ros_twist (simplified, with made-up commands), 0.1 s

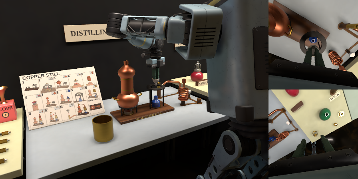R 483 -203 1127, 0 0 -100, 0 -100 0, 50. L 417 303 940, 0 0 -100, 57 -82 0, 11. Base. Camera -722 577 1257, 94 -12 -31, -14 -99 -4

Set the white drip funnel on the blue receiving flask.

right_twist: {linear: {x: 0.000, y: 0.000, z: 0.000}, angular: {x: 0.00, y: 0.00, z: 0.00}}
right_gripper: {position: 0.050}
left_twist: {linear: {x: -0.002, y: 0.001, z: -0.062}, angular: {x: 0.00, y: 0.00, z: 0.00}}
left_gripper: {position: 0.016}
cmd_vel: {linear: {x: 0.000, y: 0.000}, angular: {z: 0.00}}
